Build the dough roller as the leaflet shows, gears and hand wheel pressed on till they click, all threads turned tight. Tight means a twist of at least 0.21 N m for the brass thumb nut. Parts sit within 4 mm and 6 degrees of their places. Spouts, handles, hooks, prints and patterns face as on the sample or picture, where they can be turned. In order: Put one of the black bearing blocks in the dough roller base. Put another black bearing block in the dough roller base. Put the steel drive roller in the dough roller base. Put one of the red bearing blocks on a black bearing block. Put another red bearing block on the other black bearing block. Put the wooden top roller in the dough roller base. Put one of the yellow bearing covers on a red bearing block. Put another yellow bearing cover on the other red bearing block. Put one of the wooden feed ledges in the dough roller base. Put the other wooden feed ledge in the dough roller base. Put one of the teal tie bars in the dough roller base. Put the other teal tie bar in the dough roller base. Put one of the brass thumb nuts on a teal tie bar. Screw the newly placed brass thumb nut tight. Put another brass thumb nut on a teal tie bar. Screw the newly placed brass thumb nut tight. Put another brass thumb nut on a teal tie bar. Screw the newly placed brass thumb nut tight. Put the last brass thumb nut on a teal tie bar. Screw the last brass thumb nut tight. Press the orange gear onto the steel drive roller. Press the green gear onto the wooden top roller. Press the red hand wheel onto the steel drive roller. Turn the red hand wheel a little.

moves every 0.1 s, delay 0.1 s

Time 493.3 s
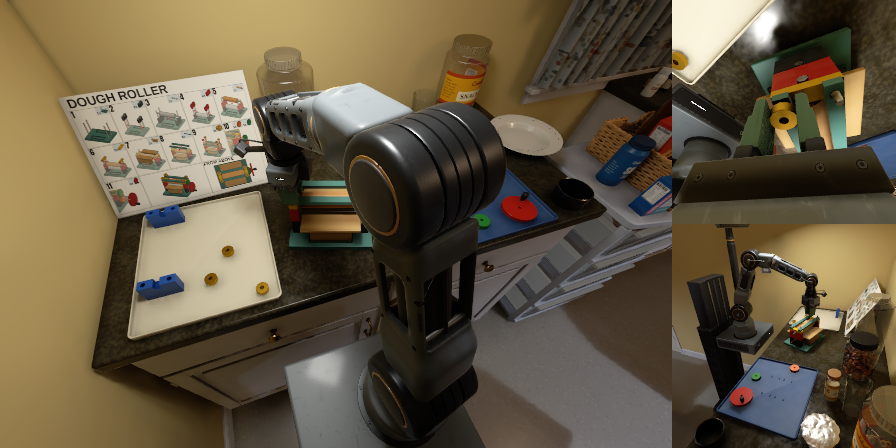C551 R475616364500600500525500597025e516539295

R500500500500553500500
R500500500500553500500
R500500500500553500500
R500500499500553500500
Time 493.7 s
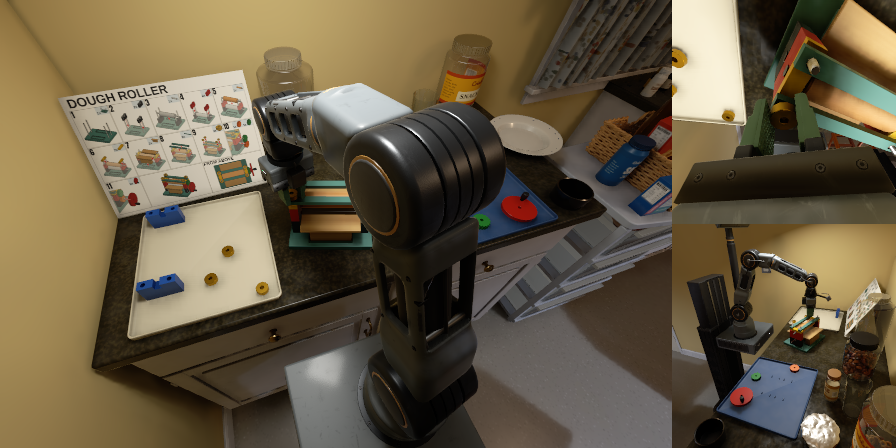C551 R475616364500600501586500550025e516539295

R500500499500553500500
R500500499500553500500
R500500499500553500500
R500500500500553500500
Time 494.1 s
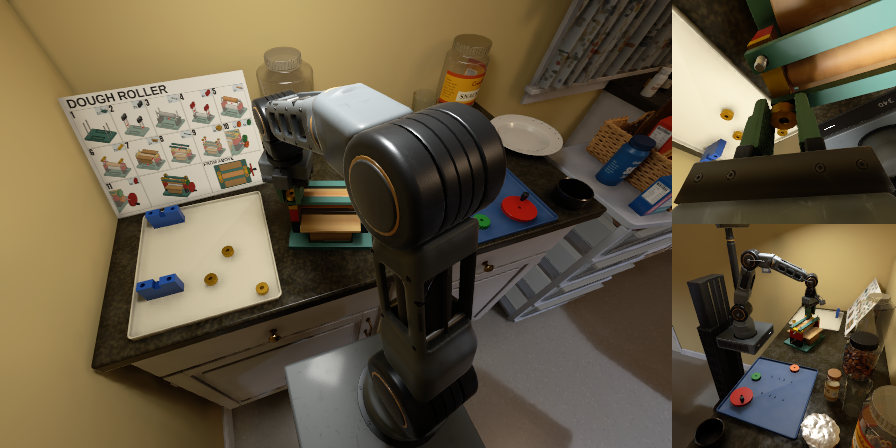C551 R475616364500600501597500474025e516539295

R500500500500553500500
R500500500500553500500
R500500500500553500500
R500500500500553500500
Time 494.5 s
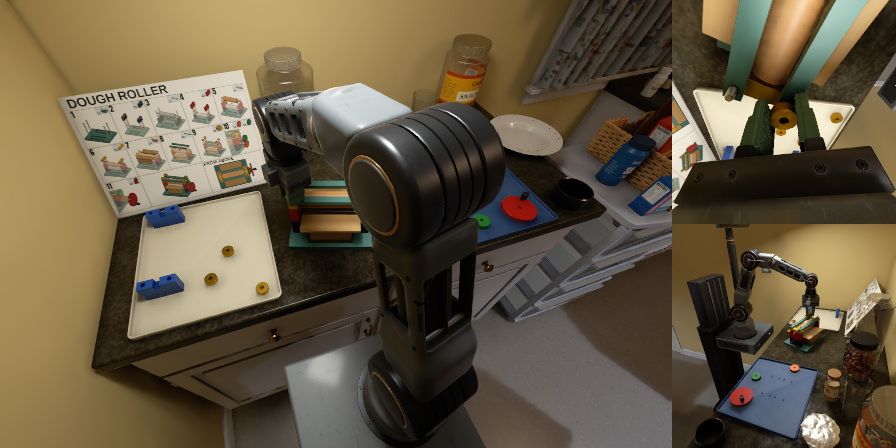C551 R475616364500600501550500413025e516539295

R500500500500553500500
R500500500500553500500
R500500500500552500512
R500500500500548500500
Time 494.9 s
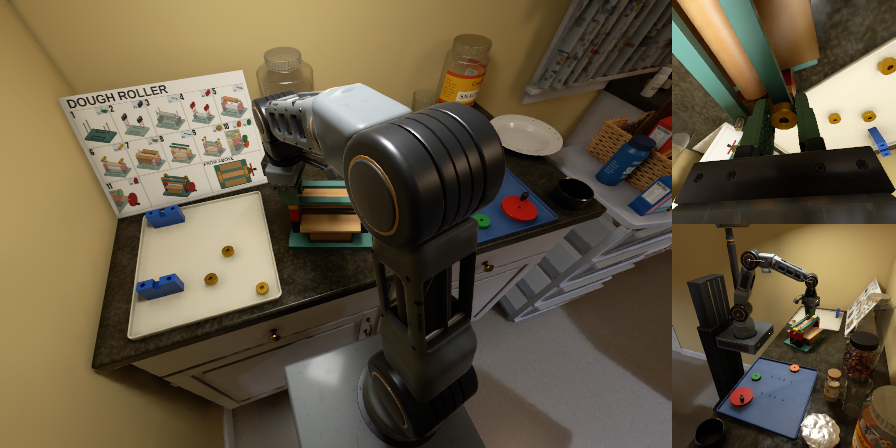C551 R475616364500600500474500404025e516539295

R500500500500540500500
R500500500500524500500
hold
hold
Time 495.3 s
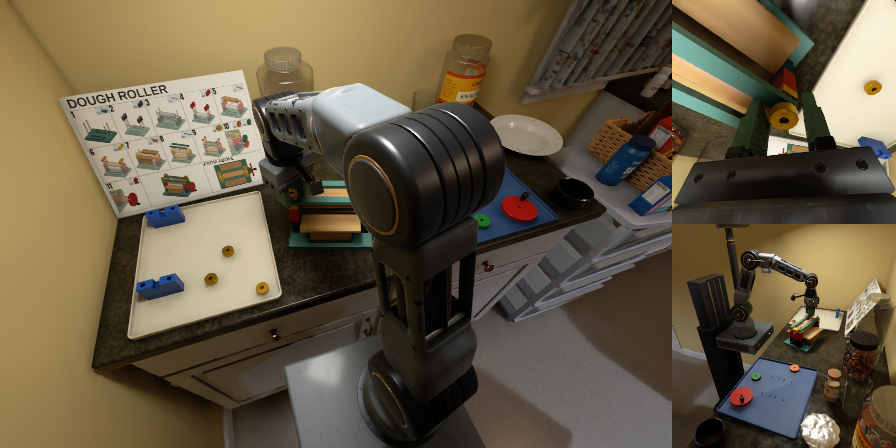C551 R475616364500600500432500426037e516539295

hold
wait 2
R500500500500484500500
R500500500500467500500
R500500500500455500500
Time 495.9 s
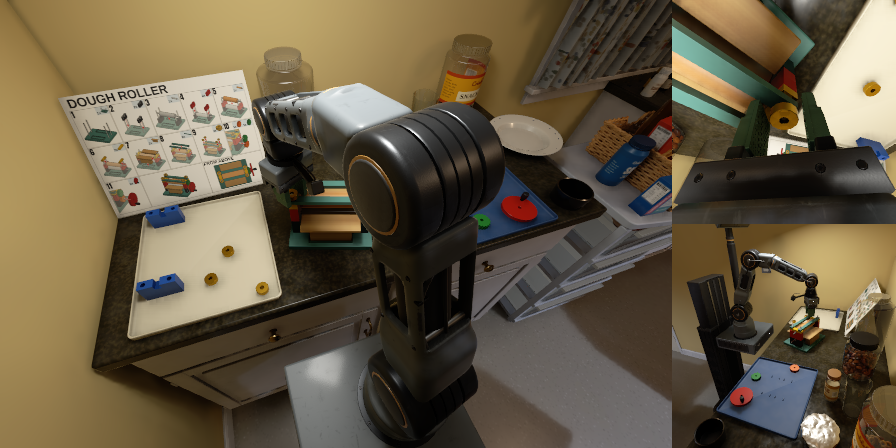C551 R475616364500600500439500421037e516539295

R500500500500450500500
R500500500500447500500
R500500500500447500500
R500500500500447500500
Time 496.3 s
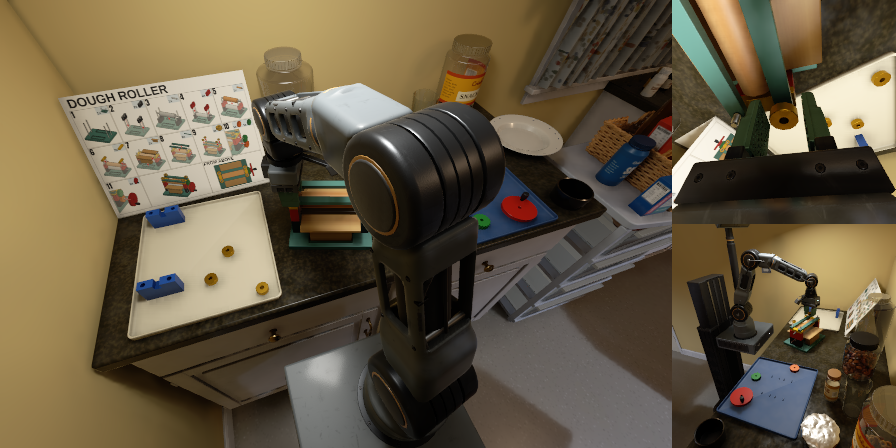C551 R475616364500600501506501400037e516539295

R500500500500447500500
R500500500500447500500
R500500500500447500500
R500500500500447500500
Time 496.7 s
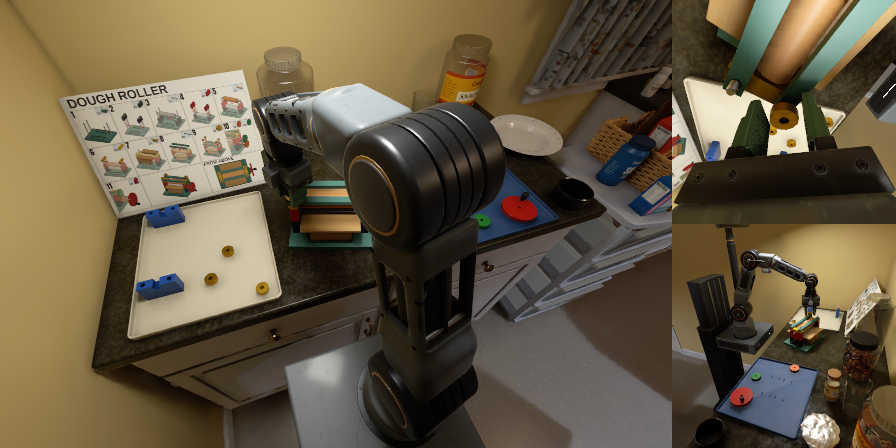C551 R475616364500600501575501434037e516539295

R500500500500447500500
R500500500500448500500
R500499500500448500500
R501499500500447499500
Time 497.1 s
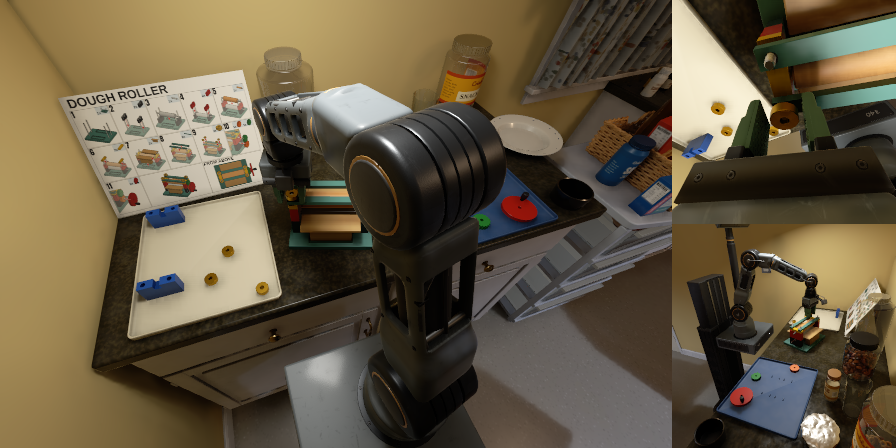C551 R475616364499600501600500507037e516539295

R501500500500447499500
R500500500500447500500
R499500500500447500500
R500500500500447500500
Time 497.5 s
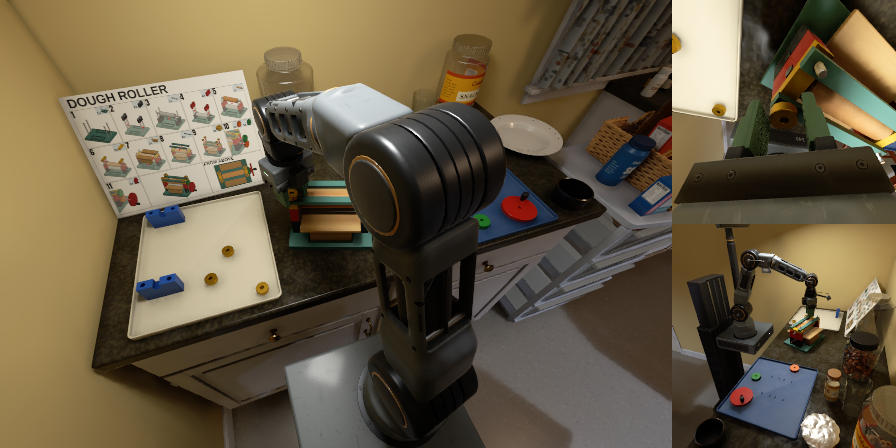C551 R475616364500600501566500576037e516539295

R500500500500447500500
R500500500500447500500
R500500500500447500500
R500500500500447500500
